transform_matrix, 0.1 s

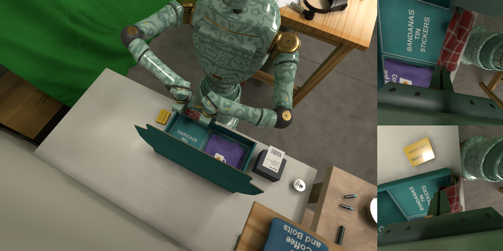R 456 -61 897, -1 5 -100, -100 1 1, 3. L 457 66 899, 0 -5 -100, -100 0 0, 3. Base. Camera 888 174 1864, -36 -16 -92, -46 89 2
right matrix: -0.015 -1.000 -0.005 0.456 -0.999 0.015 0.049 -0.061 -0.049 0.006 -0.999 0.897; gripper: 0.003
left matrix: -0.003 -1.000 -0.003 0.457 -0.999 0.003 -0.049 0.066 0.049 0.003 -0.999 0.899; gripper: 0.003
base: 0.000 0.000 0.000

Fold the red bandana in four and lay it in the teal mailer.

right matrix: -0.016 -1.000 -0.002 0.471 -0.999 0.016 0.048 -0.062 -0.048 0.002 -0.999 0.887; gripper: 0.005
left matrix: -0.004 -1.000 0.001 0.473 -0.999 0.004 -0.049 0.066 0.049 -0.001 -0.999 0.889; gripper: 0.005
